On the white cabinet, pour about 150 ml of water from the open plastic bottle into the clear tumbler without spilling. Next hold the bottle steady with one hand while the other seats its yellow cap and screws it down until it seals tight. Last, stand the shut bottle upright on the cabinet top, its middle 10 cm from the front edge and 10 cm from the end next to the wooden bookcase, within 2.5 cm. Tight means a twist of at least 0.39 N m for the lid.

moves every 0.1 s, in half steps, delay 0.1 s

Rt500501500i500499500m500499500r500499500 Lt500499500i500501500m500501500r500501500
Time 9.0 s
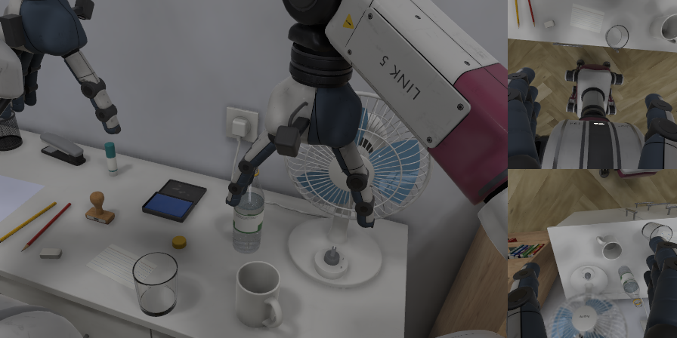C532 R517569349500600500405500532126t500425645i523574647m500574647r477574647e553546287 L438561380500600500595500468126t500576645i523426647m500426647r477426647e362526375

R497504505500494500500t500509500i500491500m500491500r500491500 Lt500491500i500509500m500509500r500509500
R491510513500484500500t500512500i500488500m500488500r500488500e505512522 L501502502499502498500t500488500i500512500m500512500r500512500
R484522524500466500500t500511499i500489499m500489499r500489499e506516534 L501506504499502496500t500489500i500511500m500511500r500511500
R478532536500450500500t500508499i500490499m500490499r500490499e502512539 L500508508499504496500t500492500i500511500m500511500r500511500
R467542550500432500500t500507500i500489500m500489500r500489500e495508552 L500508506498506494500t500493500i500504500m500504500r500504500
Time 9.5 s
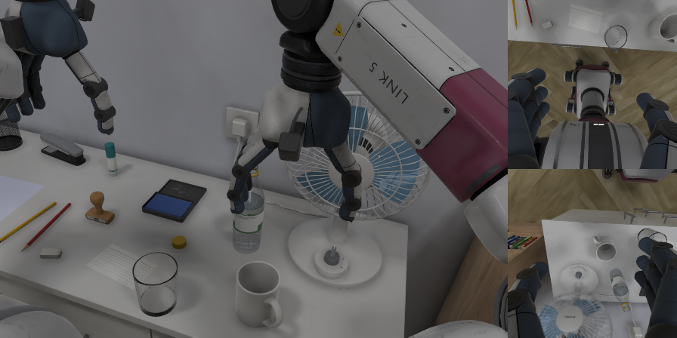C532 R514573354500600500400500509103t500438645i523559647m500559647r477559647e553549293 L439562380502600500594498466104t500563646i523441647m500441647r477441647e361526376

R459552563500416500500t500506500i500488500m500488500r500488500 L502510506498506492500t500494500i500504500m500504500r500504500
R455560570500406500500t500507500i500488500m500488500r500488500 L504514511498508492500t500499500i500501500m500501500r500501500
R455562570501402502500t500507499i500488500m500488500r500488500 L502514512497508490500t500491501i500508500m500508500r500508500
R455560570503402501500t500508499i500488500m500488500r500488500 L502516512496510489500t500498499i500502500m500502500r500502500
R453560571503402501500t500509500i500495500m500495500r500495500 L502518514496512489500t500498500
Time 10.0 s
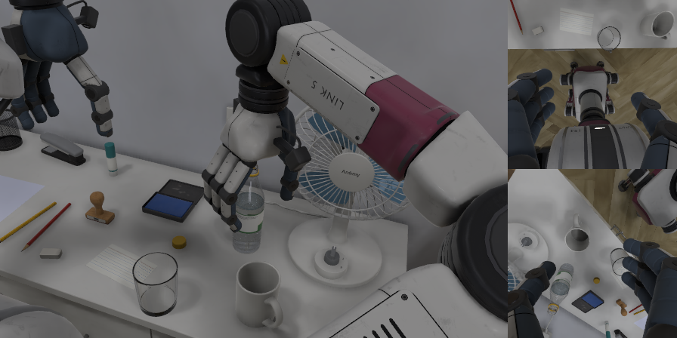C532 R502589371500600499427500432076t500447645i523541647m500541647r477541647e550552312 L439565383510599497591490460090t500555646i523447647m500447647r477447647e358530380

R453562571500402500500t500510500i500495500m500495500r500495500 L505520517496512487500t500487500i500506500m500506500r500506500
R455562572500402500500t500511500 L505524517495514485500t500500499i500499500m500499500r500499500
R455562572503402501500t500511500 L505524517497514484500t500494500i500503500m500503500r500503500
R453560571503402501500t500503500i500496500m500496500r500496500 L506524519497514484500t500506499i500497500m500497500r500497500
R455560570503400501500t500513498i500491499m500491499r500491499 L508524519497514482500e479536525
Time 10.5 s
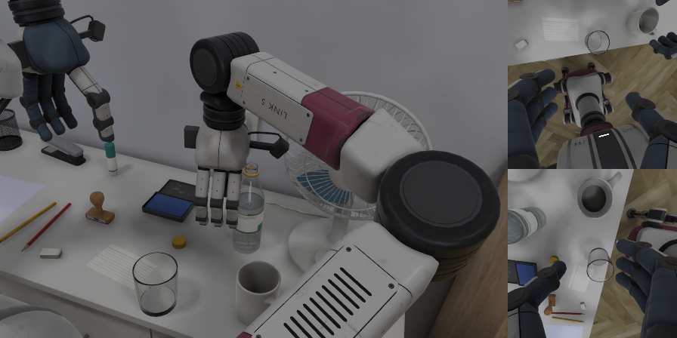C532 R490605390500600499509499400058t500460645i523536647m500536647r477536647e541559332 L441571387522597491583476449085t500551646i523449647m500449647r477449647e352537385

R453562573503400501500t500505500i500498500m500498500r500498500 L506524519497514482500e478536524
R453562573502402499500t500501500i500503500m500503500r500503500 L505524517497512482500e477534520
R455562570502402499500 L507524517499512484500e477536520
R455560570502402499500i500503500m500503500r500503500 L507524517499512484500
R455560572503402501500 L507522515499512484500
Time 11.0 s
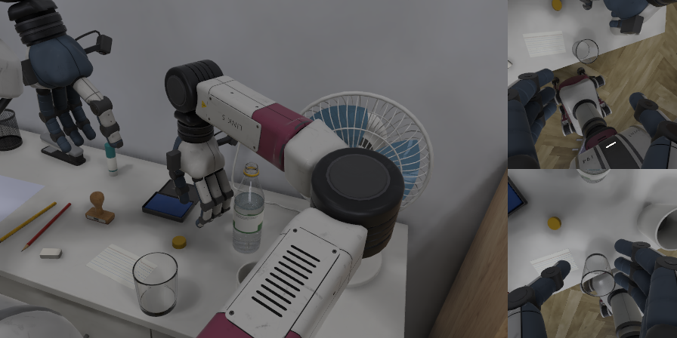C532 R477622409500600499584499446054t500463645i523535646m500535646r477535646e528570349 L443578392536592486571463440091t500555645i523447647m500447647r477447647e347546391

R457562570503408501500 L506520513500510485500
R463564562502416499500 L506518513498508488500
R471566549502432499500 L505516511498508488500
R478570536502450499500 L505512509499508490500
R487568525502468499500 L504510507500506492500
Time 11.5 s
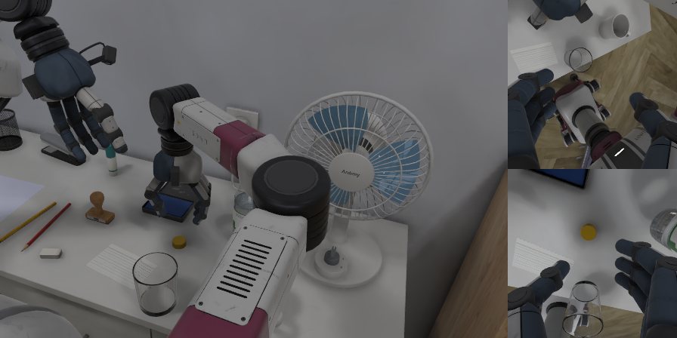C532 R468639424500600499599500513055t500463645i523535646m500535646r477535646e514581359 L445582395545587482561455435091t500555645i523447647m500447647r477447647e343553393

R495558512502484499500 L504510505500504494500
R499544504 L503508503501502496500
R500532500 L503504503501502496500
R500518500 L501502504
hold
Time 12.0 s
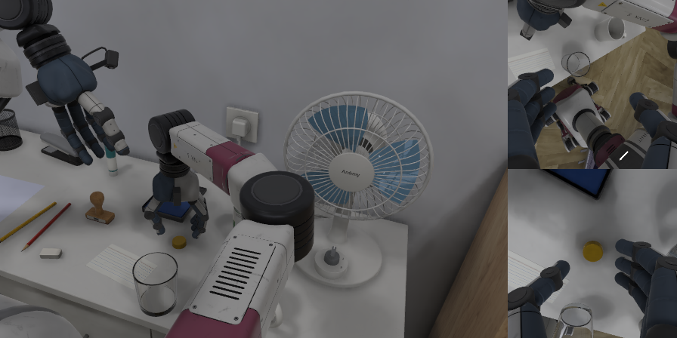C532 R467650426500600500598500520055t500463645i523535646m500535646r477535646e512587361 L446584396548585481557452433091t500555645i523447647m500447647r477447647e342555394

hold
Rt500501500i500499500m500499500r500499500
R500504500t500505500i500495500m500495500r500495500
R500510500
R499516498t500501500i500499500m500499500r500499500
R497520499t500506499i500497500m500497500r500497500
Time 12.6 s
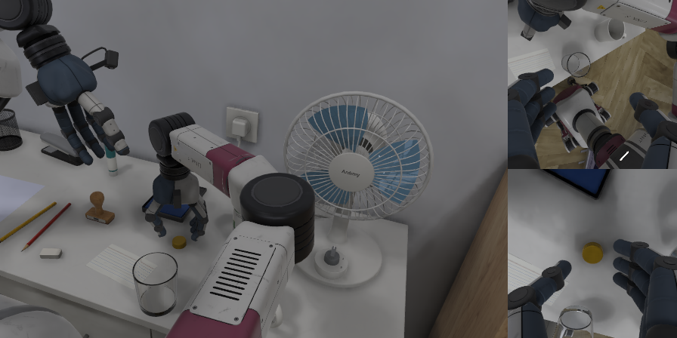C532 R467652426500600500598500520048t500466645i523532646m500532646r477532646e512588361 L446584396548585481558452434091t500555645i523447647m500447647r477447647e342555394

R498522501t500502500i500498500m500498500r500498500
R500520500t500507499i500496500m500496500r500496500
R500514500t500500501i500499500m500499500r500499500
R500510500
Ri500501500m500501500r500501500
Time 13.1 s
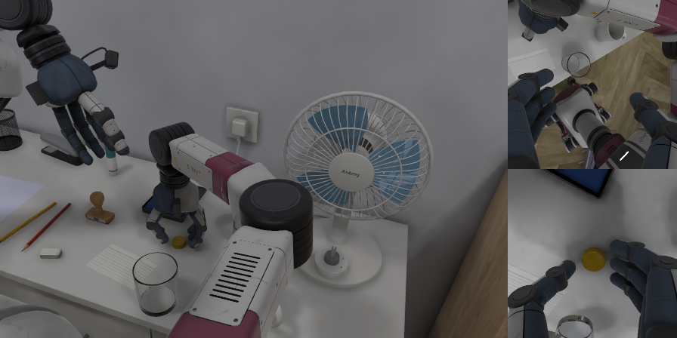C532 R467656425500600500598500520041t500470645i523529646m500529646r477529646e512590361 L446584396548585481558452434091t500555645i523447647m500447647r477447647e342555394

Rt500499500
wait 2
R500502500
R500504500
R500508500
R500508500
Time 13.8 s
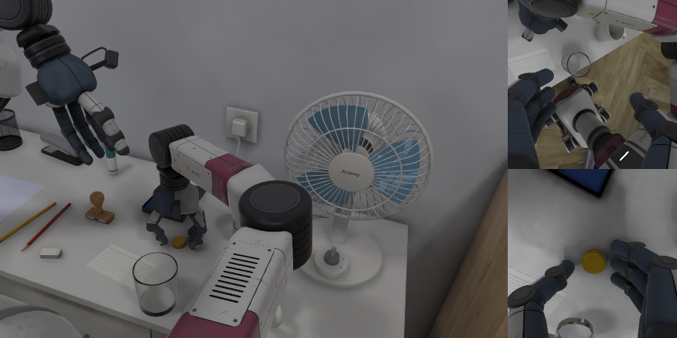C532 R467657425500600500598500520044t500469645i523530646m500530646r477530646e512590361 L446584396548585481558452434091t500555645i523447647m500447647r477447647e342555394

R500508500
R500500500
hold
hold
Rt500499500
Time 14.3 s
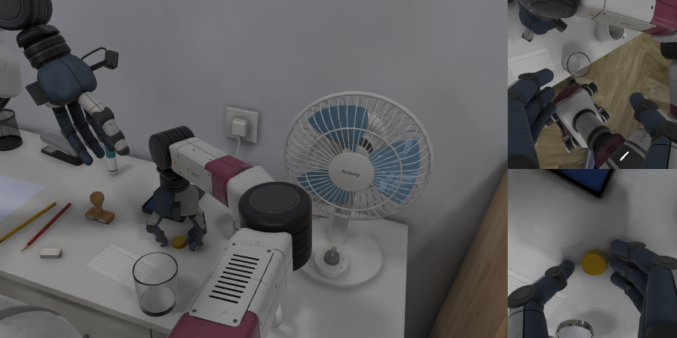C532 R467658425500600500598500520044t500469645i523530646m500530646r477530646e512591361 L446584396548585481558452434091t500555645i523447647m500447647r477447647e342555394

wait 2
Rt500504500i500496500m500496500r500496500
Rt500512500i500488500m500488500r500488500
Rt500512500
Rt500512500i500488500m500488500r500488500
Rt500501500i500501500m500500499r500501500
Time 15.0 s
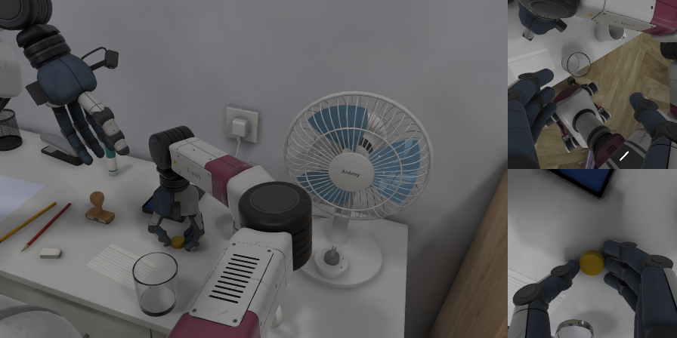C532 R467658425500600500598500520028t500477646i523518647m500522647r477518647e512591361 L446584396548585481558452434091t500555645i523447647m500447647r477447647e342555394

Rt500503498i500502499m500497498r500502499
Rt500507497i500501499m500495498r500501499
Rt500508497i500498499m500494498r500498499
Rt500509497i500496499m500492498r500496499
hold
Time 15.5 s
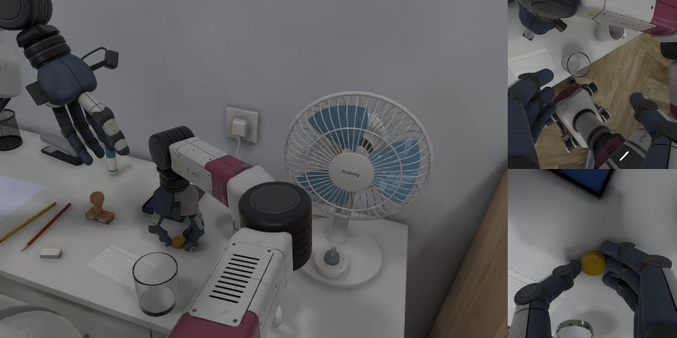C532 R467658425500600500598500520027t500479644i523518645m500523647r477518645e512591361 L446584396548585481558452434091t500555645i523447647m500447647r477447647e342555394

Rt500507498m500491498
Rm500490498
hold
hold
R500494500
R502488499
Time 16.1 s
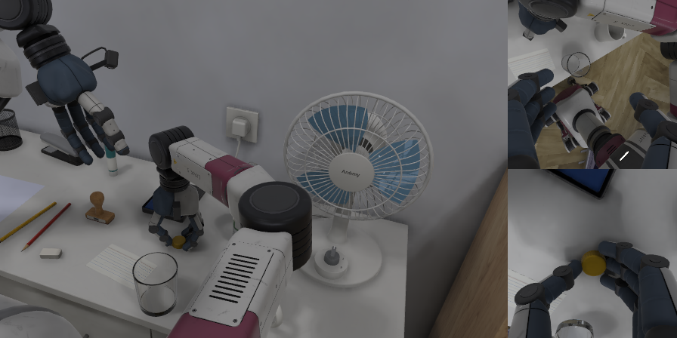C532 R467658425500600500598500520027t500479644i523516645m500523647r477516645e512590361 L446584396548585481558452434091t500555645i523447647m500447647r477447647e342555394

R505476494
R506468486 L500500500
R511458476 L504508505500502494500
R518450465 L507516510502506487500
R524446455498496501500 L514528517506510477500
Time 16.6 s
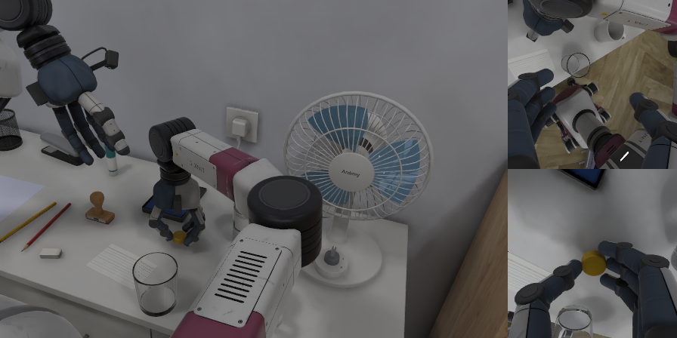C532 R469649422500600500598499520027t500479644i523516645m500524647r477516645e518585358 L446585397551584480555451433091t500556645i523447647m500447647r477447647e341557395

R530442449498492501500 L522540523507514469500
R536438447498484501500 L528552531510516457500
R542432452498472501500 L534562536516518449500e472594517
R546426459498458501500 L538568536521516445500e473606515
R550422466498448501500i500499500m500489496r500499500 L544570535525510444500e480610510
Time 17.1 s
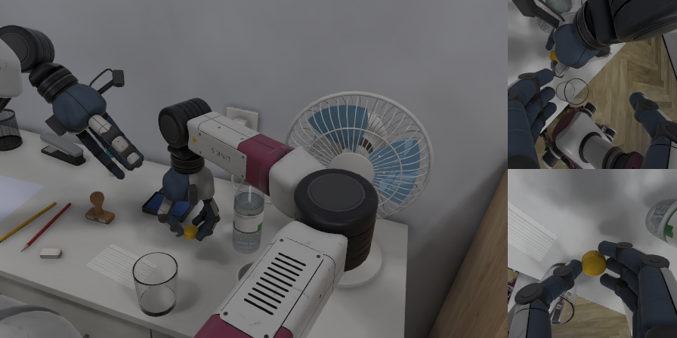C532 R478633409500600500594500535027t500479644i523516645m500524647r477516645e532576348 L454597404574564479526444421091t500556645i523447647m500447647r477447647e334578399

R553420469498442501500 L548572533529504445500
R552418471498438501500 L549572531532500446500
R552416471500436500500 L551572528535494450500
R552418473499434498500e521456460 L554574525538488453500
R554418473497434499500e514444458 L556576527541480458500
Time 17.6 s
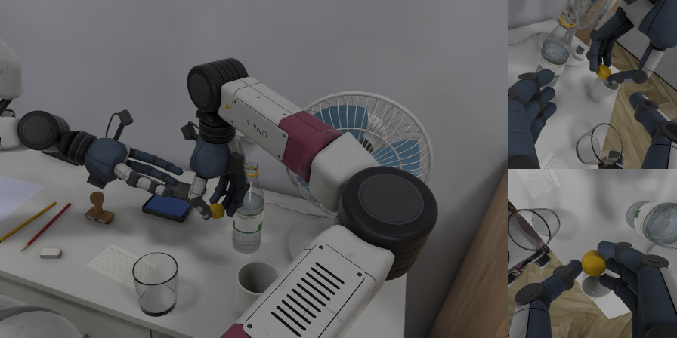C532 R491611400500600501561500579027t500479644i523515645m500523647r477515645e540567337 L468615413596527491501463407091t500556645i523447647m500447647r477447647e335606399

R552418471497436499500e511436453 L556576527540474467500
R548424473498440501500e507438454 L555570523535472477500
R547430477500444500500e503444457 L551562522528472483500
R547428477500444500500 L542556529524472490500e567476521
R547426475499442498500 L538552528520476496500e565492515
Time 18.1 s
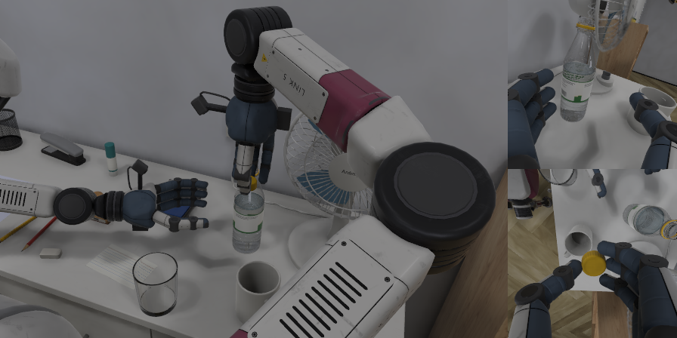C532 R505591393500600500510500600027t500479644i523515645m500523647r477515645e542553326 L482633419599502517517492402091t500556645i523447647m500447647r477447647e349611402

R545430478500444500500 L532536522513482500500e550500507
R540440479498452501500 L523524512507488502500e535506504
R529454485499464498500 L513512507e519502500
R520470490499476498500e500500500
R511482495500486500500e503510503
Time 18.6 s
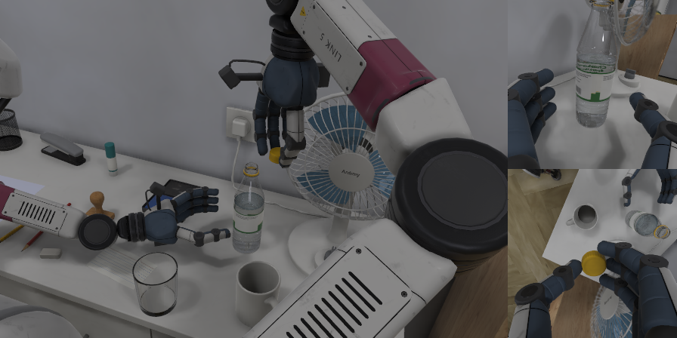C532 R515575388500600500468500595027t500479644i523515645m500523647r477515645e543551322 L488640424596500528528500404091t500556645i523447647m500447647r477447647e358612403

hold
hold
R500500500
hold
R500500500 L503500501t500492500i500504500m500504500r500504500
L509500503
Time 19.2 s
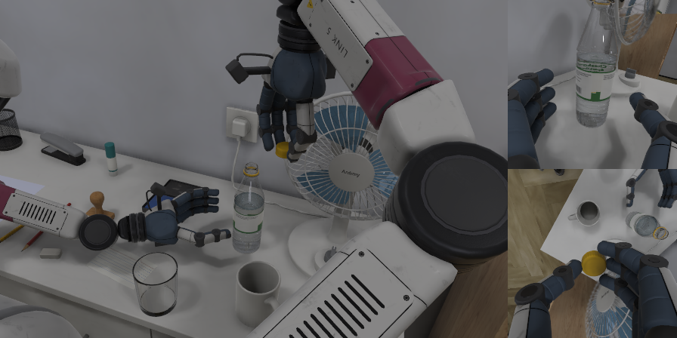C532 R516573388500600500464500593027t500479644i523515645m500523647r477515645e544552323 L488640424596500528528500404091t500555645i523447647m500447647r477447647e358612403

L516500505t500494500
L530500508t500498500i500504500m500504500r500504500
L541500510i500504500m500504500r500504500
L553500515t500499500i500504500m500504500r500504500
L560500517t500498500i500504500m500504500r500504500
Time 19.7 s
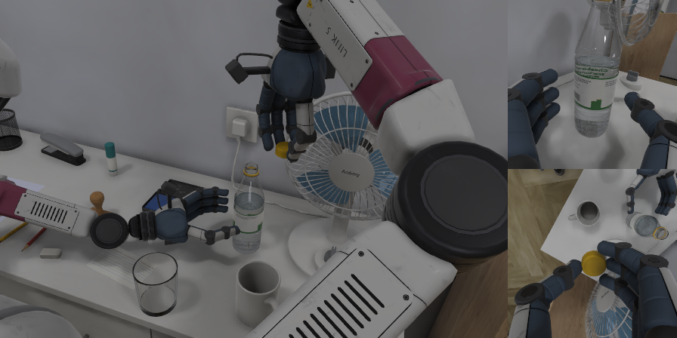C532 R516573388500600500464500593027t500479644i523515645m500523647r477515645e544552323 L495640426596500528528500404079t500549645i523453647m500453647r477453647e366613403

L560500517t500497500i500504500m500504500r500504500
L558500518t500497500i500504500m500504500r500504500
L551500516t500497500i500505500m500505500r500505500
L544500514t500497500i500505500m500505500r500505500
L535500510t500497500i500505500m500505500r500505500
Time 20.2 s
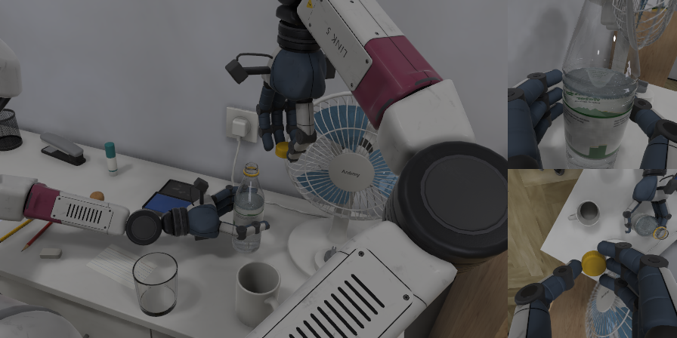C532 R516573388500600500464500593027t500479644i523515645m500523647r477515645e544552323 L510640430596500528528500404070t500546645i523459647m500459647r477459647e381615401

L525500507t500496500i500505500m500505500r500505500
L514500506t500495500i500505500m500505500r500505500
L509500503t500495500i500505500m500505500r500505500
Lt500495500i500505500m500505500r500505500
Lt500495500i500505500m500505500r500505500
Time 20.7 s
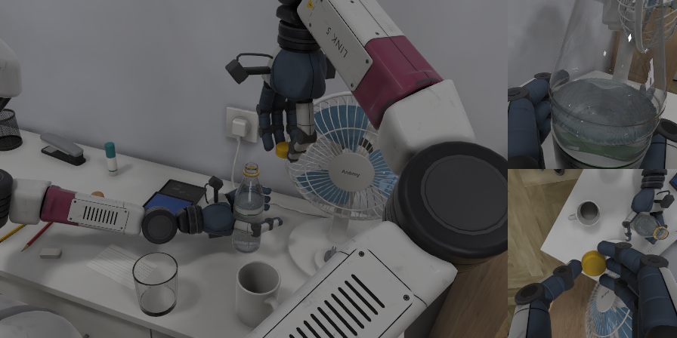C532 R516573388500600500464500593027t500479644i523515645m500523647r477515645e544552323 L515640432596500528528500404057t500541645i523466647m500466647r477466647e385616400

Lt500495500i500506500m500506500r500506500
Lt500495500i500506500m500506500r500506500
Lt500495500i500506500m500506500r500506500
Lt500495500i500506500m500506500r500506500
Lt500498500i500506500m500506500r500506500
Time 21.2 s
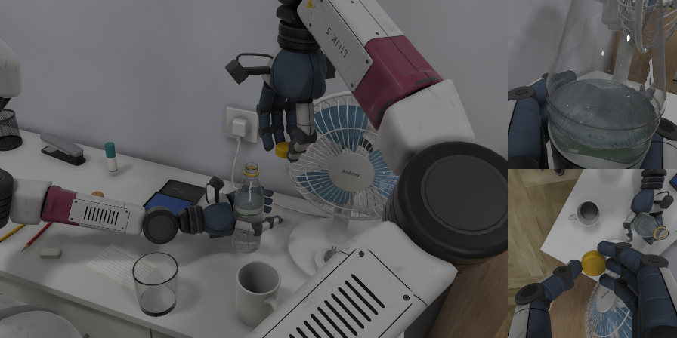C532 R516573388500600500464500593027t500479644i523515645m500523647r477515645e544552323 L515640432596500528528500404042t500534645i523474647m500474647r477474647e385616400

Lt500501500i500506500m500506500r500506500
Li500506500m500506500r500506500
Li500506500m500506500r500506500
Li500506500m500506500r500506500
Rt500506499m500488497 Li500506500m500506500r500506500
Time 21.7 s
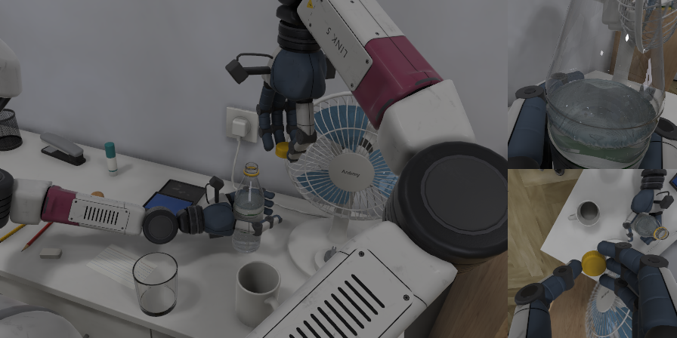C532 R516573388500600500464500593027t500479644i523515645m500523647r477515645e544552323 L515640432596500528528500404033t500534645i523483647m500483647r477483647e385616400

Li500506500m500506500r500506500
Li500506500m500506500r500506500
Li500506500m500506500r500506500
Rt500508498 Li500501499m500502499r500504499
Lt500491498i500503498m500503498r500503498
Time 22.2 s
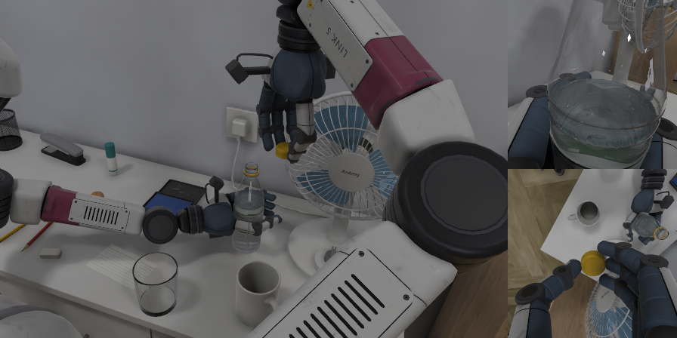C532 R516573388500600500464500593027t500478645i523515645m500522647r477515645e544552323 L515640432596500528528500404025t500534645i523491647m500491647r477491647e385616400

Lt500484496i500506497m500506497r500505497
Lt500480494i500509496m500508496r500507496
Lt500486496i500508497m500507497r500507497
Lt500490498i500509497m500509497r500509497
Li500508498r500508498
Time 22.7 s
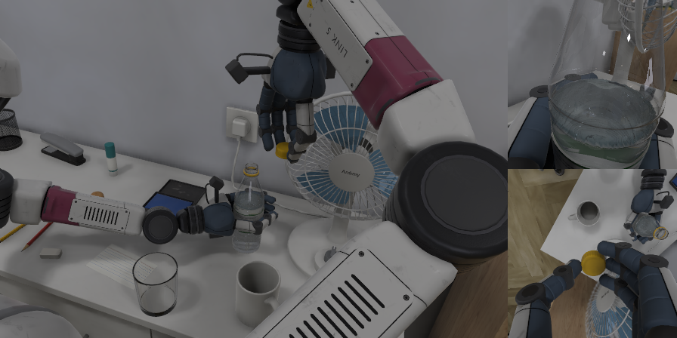C532 R516573388500600500464500593027t500479645i523515645m500523647r477515645e544552323 L515640432596500528528500404002t500518641i523498643m500498643r477498643e385616400

Lt500494499i500507498m500507499
Lm500505499r500504499
Li500504499r500503500
hold
hold
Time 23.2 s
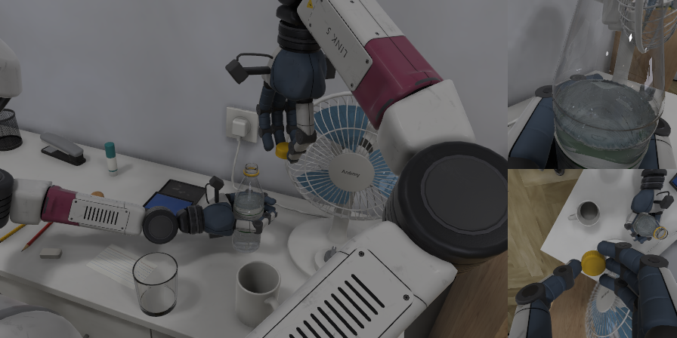C532 R516573388500600500464500593027t500479645i523515645m500523647r477515645e544552323 L515640432596500528528500404000t500516641i523503643m500501644r477502643e385616400

hold
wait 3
L498492501
L494486500503500501500
L484476496509500501500
L474474491514500504500
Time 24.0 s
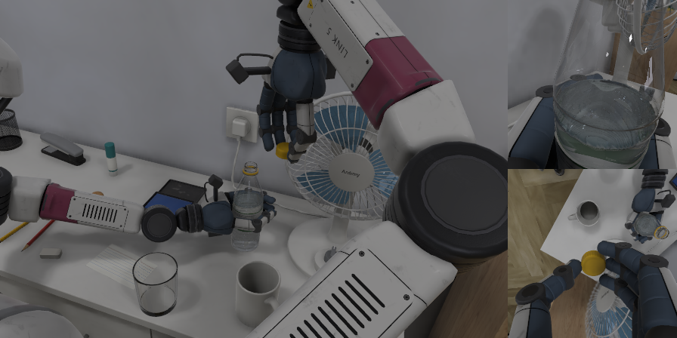C532 R516573388500600500464500593027t500479645i523515645m500523647r477515645e544552323 L514637431596500528528503404000t500516641i523503643m500501644r477502644e383614401

L461474489521502506500
L450478486527504506500
L438486483532504509500
R500500500499502498500 L433492481535504510500
L431496481536504510500
